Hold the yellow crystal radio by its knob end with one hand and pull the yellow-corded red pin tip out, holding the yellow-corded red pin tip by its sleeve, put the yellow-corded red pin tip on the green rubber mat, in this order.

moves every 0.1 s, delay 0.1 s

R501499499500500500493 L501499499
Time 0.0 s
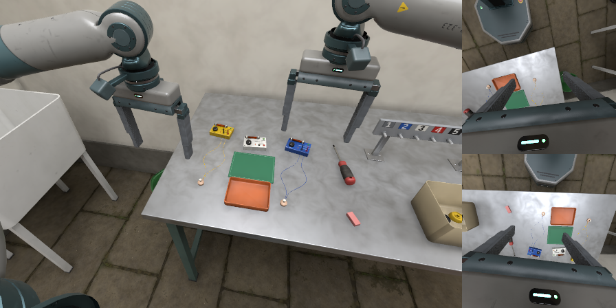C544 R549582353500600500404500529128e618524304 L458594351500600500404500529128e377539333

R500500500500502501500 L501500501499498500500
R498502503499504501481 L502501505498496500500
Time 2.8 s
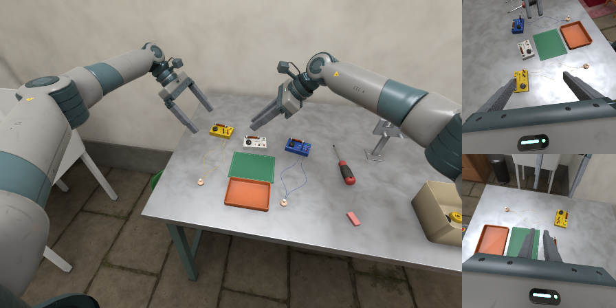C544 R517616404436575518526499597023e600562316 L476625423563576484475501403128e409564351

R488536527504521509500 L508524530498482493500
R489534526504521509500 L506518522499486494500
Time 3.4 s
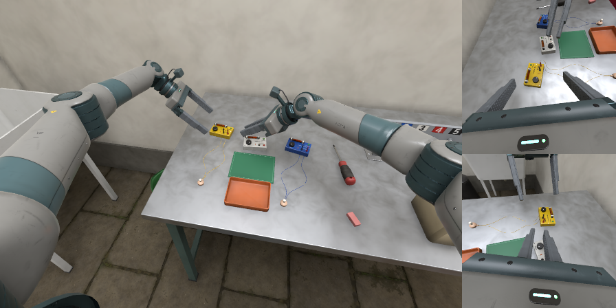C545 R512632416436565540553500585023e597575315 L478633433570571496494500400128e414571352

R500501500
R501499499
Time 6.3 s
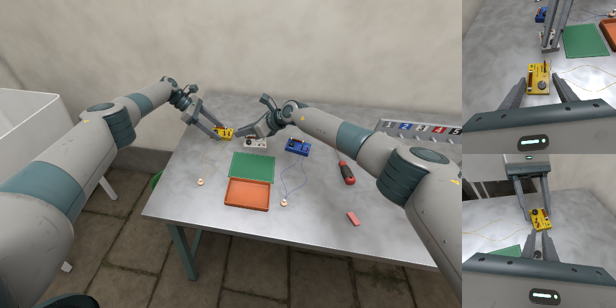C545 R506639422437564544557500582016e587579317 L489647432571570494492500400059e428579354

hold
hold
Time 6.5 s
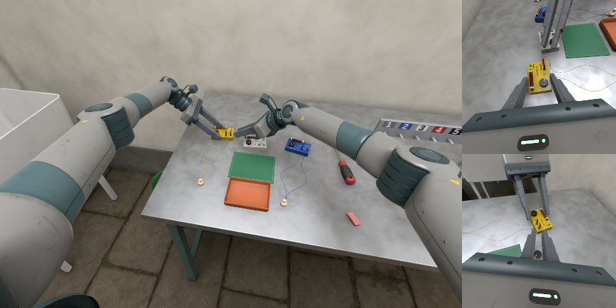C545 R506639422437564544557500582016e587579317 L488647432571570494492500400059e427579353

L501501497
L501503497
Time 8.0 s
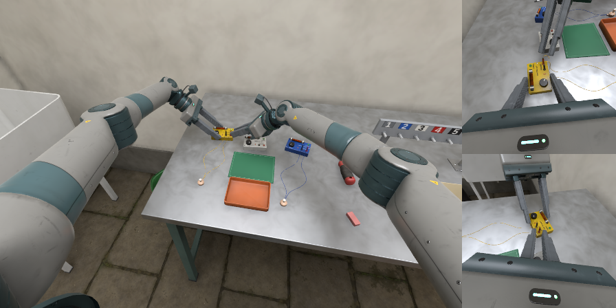C544 R501641426437564543556500583016e577582319 L489647433571570494492500400059e429580354

R491502505
R493501504
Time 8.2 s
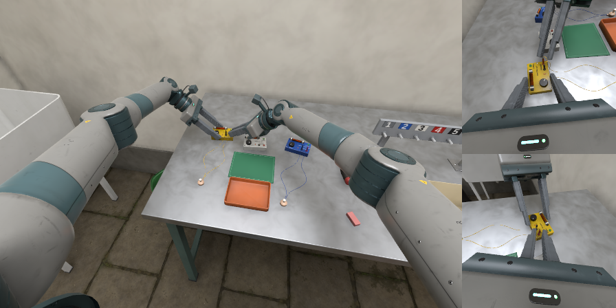C544 R500642427436564543556500583016e573582320 L489647433571570494492500400059e429580354

R496500502
hold
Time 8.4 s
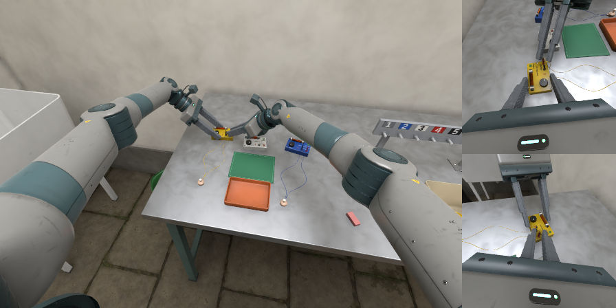C544 R498642428436564543556500583016e570582320 L489647433571570494492500400059e429580354

hold
hold
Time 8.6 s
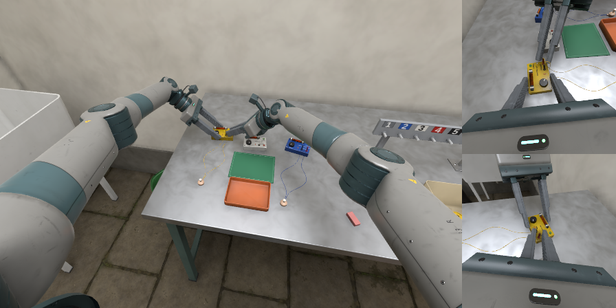C544 R498642428437564543556500583016e570582320 L489647433571570494492500400059e429580354

R501499499500500500484
hold
hold
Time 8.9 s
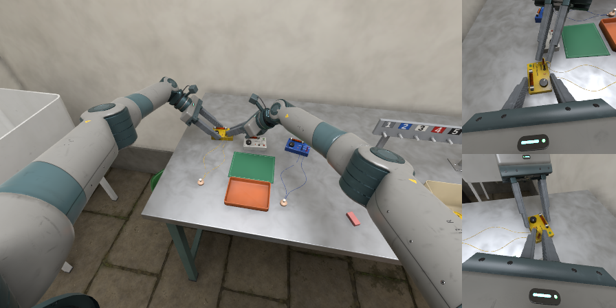C544 R498642428437564543556500583004e570582320 L489647433571570494492500400059e429580354

hold
hold
R500497498
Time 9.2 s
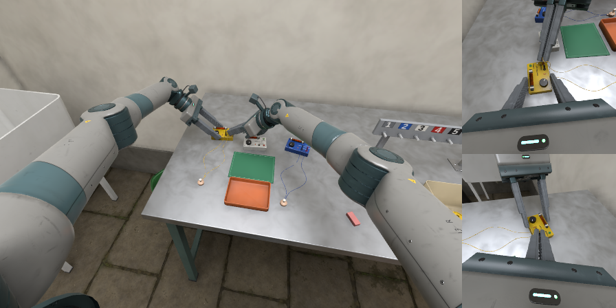C544 R498642428437564543556500583003e569582320 L489647433571570494492500400059e429580354

R500496498
R500493498
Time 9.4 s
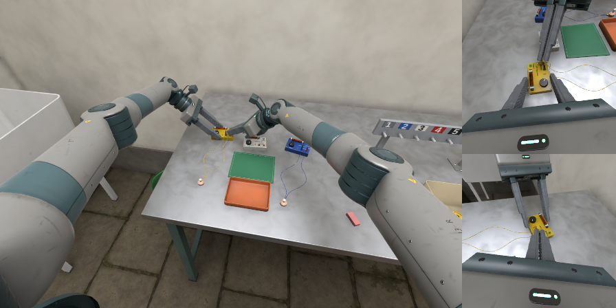C544 R498642428437564543556500583003e570582320 L489647433571570494492500400059e429580354

R500489498
R500483498
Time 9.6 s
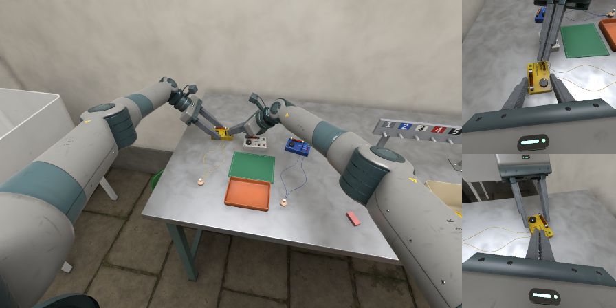C544 R498641428437565543556500583003e570581320 L489647433571570494492500400059e429580354

R500479498
R500480498
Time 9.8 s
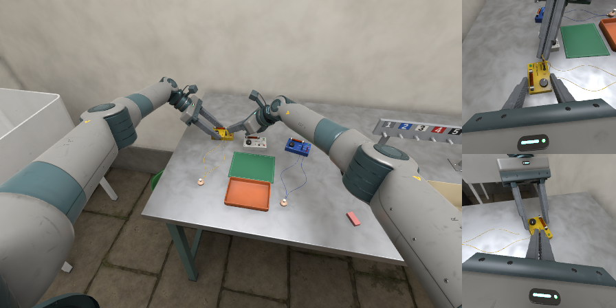C544 R498637428437564543556500583003e572579320 L489647433571570494492500400059e429580354

R501484498
R501489498
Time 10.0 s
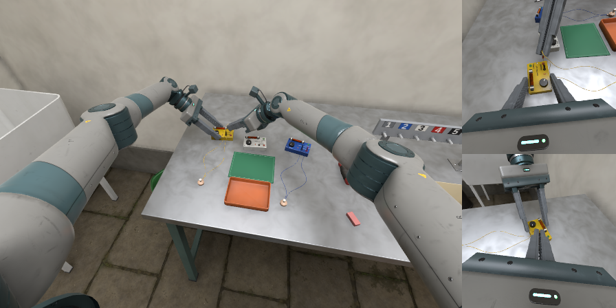C544 R498634428437564543556500583003e573577321 L489647433571570494492500400059e429580354

hold
hold
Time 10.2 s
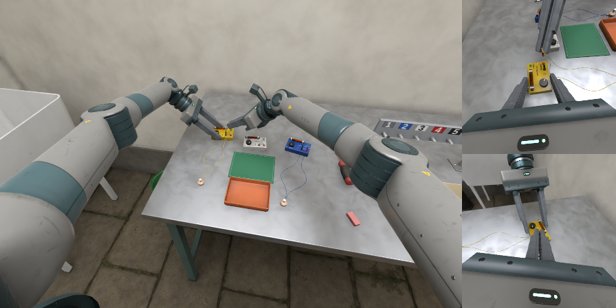C544 R498633428437564543556500583003e574577321 L489647433571570494492500400059e429580354

hold
R501499498
R502498495499500498500 L501501497
R504498492497500495500 L501499497500500500521
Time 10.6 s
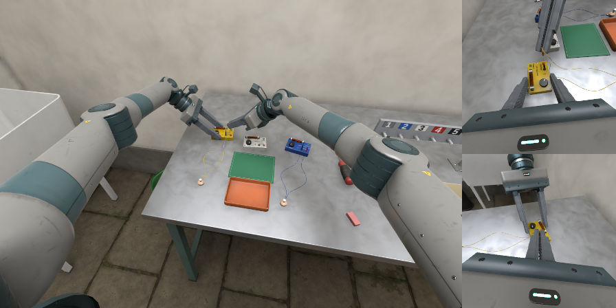C544 R498633428437564543556500583003e574577321 L489647433571570494492500400059e429580354

R507497485494500491500 L501498497
R510497479491500487500
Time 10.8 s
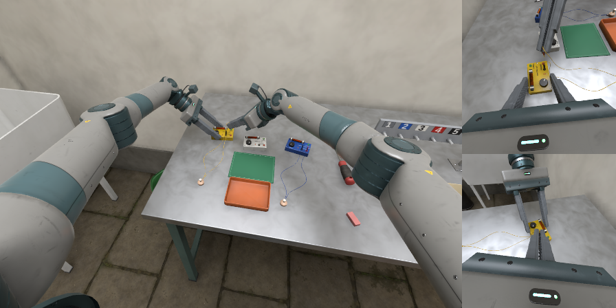C544 R499633426439567542556500583003e575574321 L489647433571570494492500400079e429580354

R513495474489500484500
R514495471488500482500
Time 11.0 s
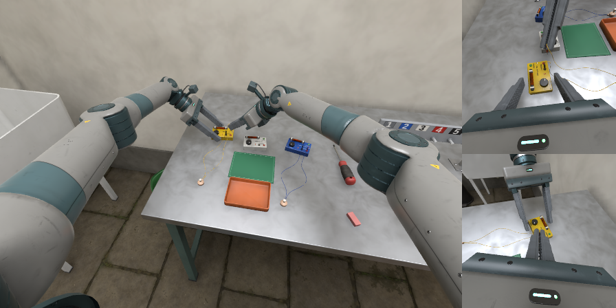C545 R501633423444574538556500583003e577568321 L489647432571570494492500400080e428579353

R516495470487500482500
R515496470487500481500 L500498496
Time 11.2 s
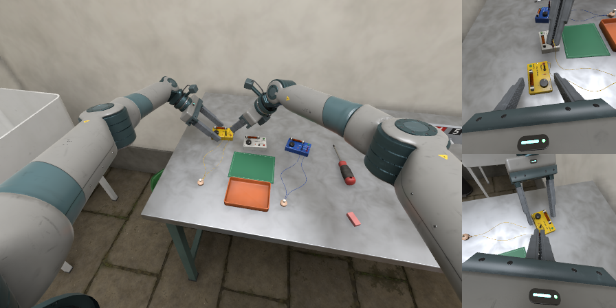C544 R503632418453582533556499583003e577563322 L489647432571570494492500400080e428579354

R516499470487500481500 L498494497500500500503
R515502470487500481500 L496488497500500500508
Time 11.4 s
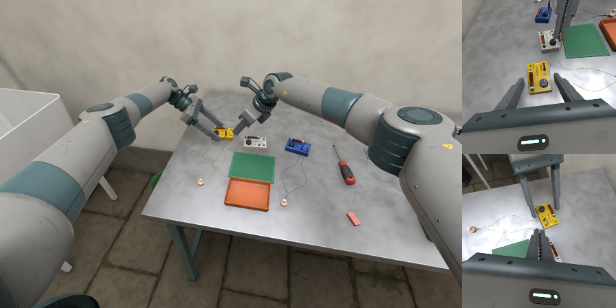C545 R506632413462589526556500583003e575558323 L489647432571570494492500400081e427579353

R516508470487500482500 L491478497
R516512470487500482500 L486470496e481483499
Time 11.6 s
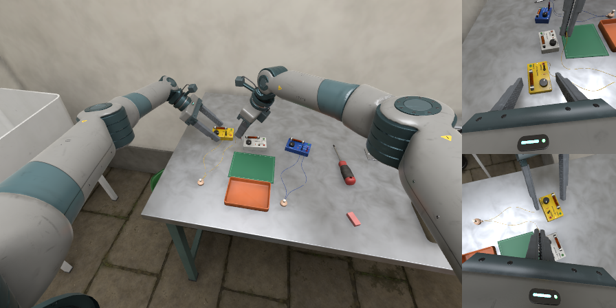C545 R508633408472594520556499583003e571555323 L488645432571570494492500400088e425578353

R516515470487500482500 L479461494
R516515470487500481500 L474455491
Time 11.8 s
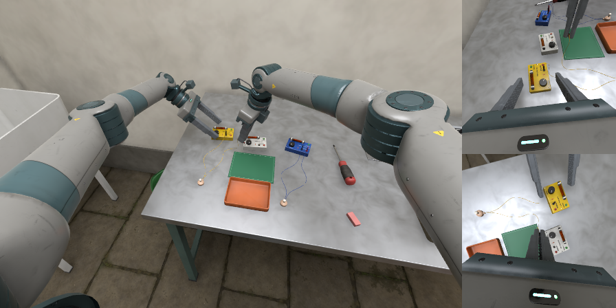C545 R511635403482598512556500583003e567554324 L485640432571570494492500400088e419574353

R516515470487500481500 L471453488
R515515471488500482500 L470453486
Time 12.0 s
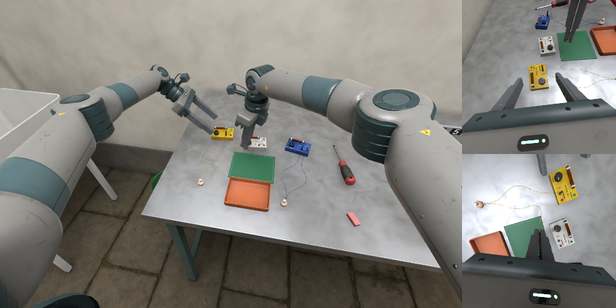C545 R514638399493600505556500583003e561555324 L480632431571570494492500400088e411570351

R512515476490500486500 L475461487
R510514481493500489500 L482471490
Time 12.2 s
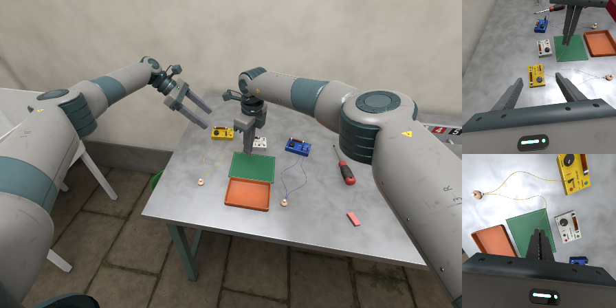C545 R516641394504600497556500583003e557556324 L475625429571570495492500400088e404567349

R506513488 L491484493
R504512493498500497500
